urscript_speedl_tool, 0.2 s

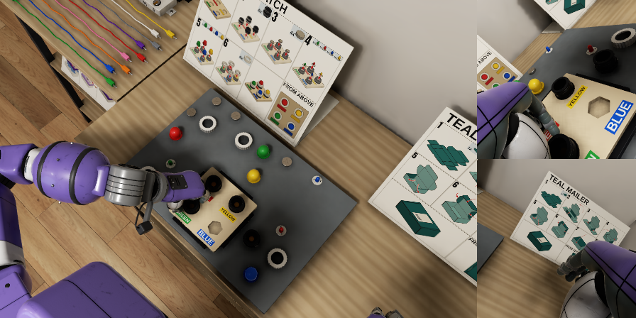R 180 719 17, 0 100 0, 77 0 63, 96, tips 15 -12 123, 21 106 124, 4 106 125, -13 107 122. L -113 930 313, 0 100 0, -92 0 -40, 27, tips 15 -17 124, 16 -74 126, 7 -44 64, -10 -42 58. Base. Camera 987, 0 91 42, 100 0 0

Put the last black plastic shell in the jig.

speedl(in_tool([0.000, 0.000, 0.000, 0.00, 0.00, 0.00]), a=5) # right
rq_move(0) # right
set_thumb([0.000, 0.000, 0.000]) # right
set_index([0.000, 0.000, 0.000]) # right
set_middle([0.000, 0.000, 0.000]) # right
set_ring([0.000, 0.000, 0.000]) # right
speedl(in_tool([0.018, -0.018, -0.057, 0.01, 0.00, 0.07]), a=5) # left
rq_move(165) # left
set_thumb([0.000, -0.010, 0.000]) # left
set_index([0.000, 0.000, 0.000]) # left
set_middle([0.000, 0.002, 0.020]) # left
set_ring([0.000, 0.007, 0.015]) # left
set_base([0.000, 0.000, 0.00])
